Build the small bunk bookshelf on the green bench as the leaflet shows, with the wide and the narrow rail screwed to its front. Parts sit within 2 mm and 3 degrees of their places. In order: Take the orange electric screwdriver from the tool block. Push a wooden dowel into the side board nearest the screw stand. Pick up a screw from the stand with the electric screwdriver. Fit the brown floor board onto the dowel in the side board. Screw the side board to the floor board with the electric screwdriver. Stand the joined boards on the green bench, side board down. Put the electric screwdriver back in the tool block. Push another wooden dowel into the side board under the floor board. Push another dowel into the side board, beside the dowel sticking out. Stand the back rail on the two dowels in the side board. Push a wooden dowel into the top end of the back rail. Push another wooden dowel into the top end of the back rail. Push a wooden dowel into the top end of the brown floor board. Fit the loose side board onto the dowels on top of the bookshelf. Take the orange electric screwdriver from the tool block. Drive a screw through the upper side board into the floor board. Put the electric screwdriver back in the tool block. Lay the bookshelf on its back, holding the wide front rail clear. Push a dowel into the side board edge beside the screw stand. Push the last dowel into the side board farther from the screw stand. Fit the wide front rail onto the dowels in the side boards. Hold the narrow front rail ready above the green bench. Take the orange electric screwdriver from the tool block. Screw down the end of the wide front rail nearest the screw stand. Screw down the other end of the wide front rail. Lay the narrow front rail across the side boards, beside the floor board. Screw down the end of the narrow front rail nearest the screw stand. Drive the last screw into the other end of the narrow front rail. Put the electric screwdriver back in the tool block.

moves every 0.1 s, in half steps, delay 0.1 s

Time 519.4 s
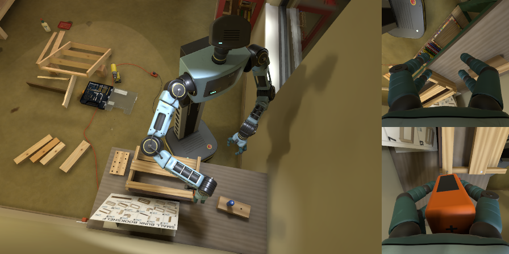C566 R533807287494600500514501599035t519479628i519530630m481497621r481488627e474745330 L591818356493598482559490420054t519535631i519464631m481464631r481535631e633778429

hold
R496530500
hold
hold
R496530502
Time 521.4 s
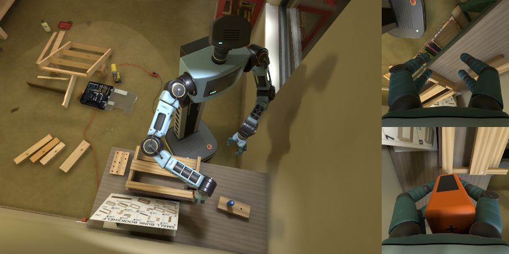C566 R533808287494600500514501599035t519479628i519530630m481498621r481489627e474746330 L591818356493598482559490420054t519535631i519464631m481464631r481535631e633778429

R496530502
hold
hold
hold
R496530500
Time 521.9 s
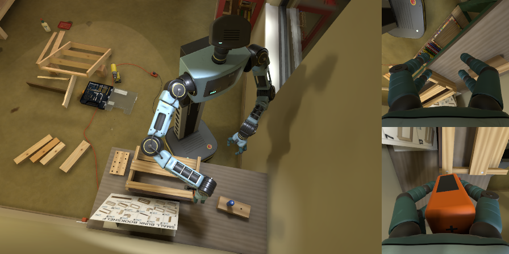C566 R533808287494600499513501599035t519479628i519530630m481498621r481489627e474746330 L591818356493598482559490420054t519535631i519464631m481464631r481535631e633778429

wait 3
R494510500
R493486503
R495462515501506497500
R499438535501506497500
R507428564
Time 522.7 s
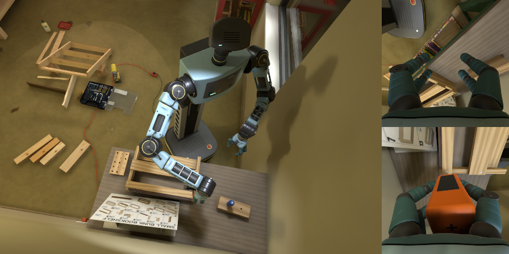C566 R532802289495600500515501599035t519479628i519530630m481497621r481489627e471744331 L590819354493598483559490420054t519535631i519464631m481464631r481535631e633778429

R510434582
R512450584
R511466569503502501500
R507482545
hold
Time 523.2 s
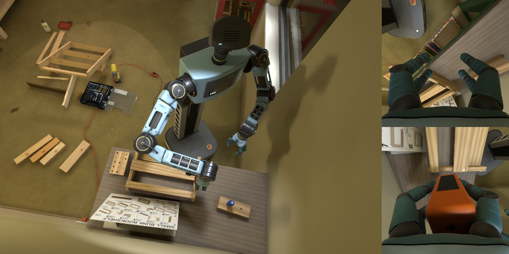C566 R534794303495600500517501599035t519479628i519530630m481497621r481489627e466742332 L590818355493598482559490420054t519535631i519464631m481464631r481535631e633778429

hold
hold
hold
hold
B500500501
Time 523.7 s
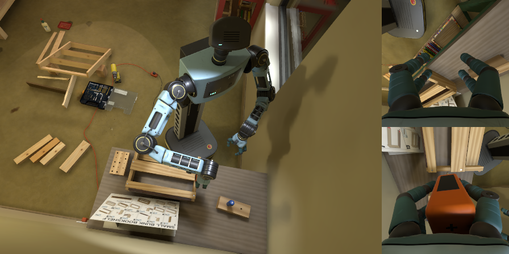C566 R535794303495600501517500599035t519479628i519530630m481497621r481489627e466742332 L590818355493598482559490420054t519535631i519464631m481464631r481535631e633778429

B501501508
B504503523
B506506540
B508509554
Rm500476477 B510511563
